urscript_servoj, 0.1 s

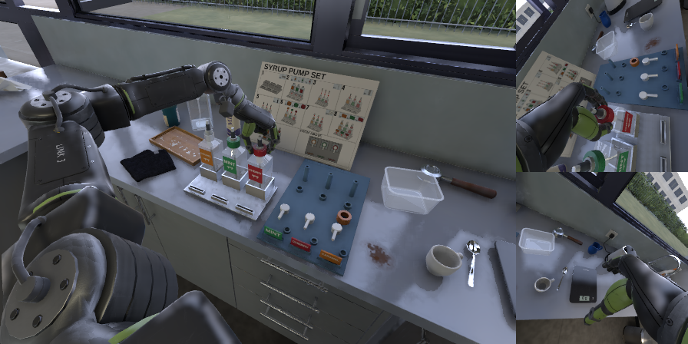R joints 98 23 -62 80 -119 99 -132, 585 -108 371, 0 0 -100, 100 0 0, 96, tips 15 -12 123, 21 106 124, 4 106 125, -13 107 122, -28 104 102. L joints 114 85 -115 86 113 -58 -37, 463 484 170, 0 0 -100, -85 52 0, 29, tips 16 -24 124, 24 -69 125, 6 -67 125, -10 -43 56, -22 -42 51. Torso joints 451. Base. Head 48 41. Camera 80 66 578, 50 56 -66, 74 -67 0
servoj([1.7173, 0.4043, -1.0822, 1.3909, -2.0748, 1.7346, -2.3112]) # right
rq_move(0) # right
set_thumb([0.015, -0.012, 0.123]) # right
set_index([0.021, 0.106, 0.124]) # right
set_middle([0.004, 0.106, 0.125]) # right
set_ring([-0.013, 0.107, 0.122]) # right
set_little([-0.028, 0.104, 0.102]) # right
servoj([1.9957, 1.4824, -2.0085, 1.5059, 1.9742, -1.0148, -0.6418]) # left
rq_move(179) # left
set_thumb([0.016, -0.024, 0.124]) # left
set_index([0.024, -0.069, 0.125]) # left
set_middle([0.006, -0.067, 0.125]) # left
set_ring([-0.010, -0.043, 0.056]) # left
set_little([-0.022, -0.042, 0.051]) # left
set_torso([0.451])
set_base([0.000, 0.000, 0.0000])
set_head([0.8398, 0.7123])

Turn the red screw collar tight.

servoj([1.7177, 0.4055, -1.0816, 1.3937, -2.0741, 1.7361, -2.3100]) # right
servoj([1.9889, 1.4744, -2.0037, 1.4888, 2.0000, -1.0287, -0.6834]) # left
rq_move(176) # left
set_thumb([0.016, -0.022, 0.124]) # left
set_index([0.024, -0.071, 0.125]) # left
set_middle([0.006, -0.069, 0.125]) # left
set_ring([-0.011, -0.043, 0.056]) # left
set_little([-0.021, -0.041, 0.051]) # left
set_base([0.000, 0.000, -0.0003])
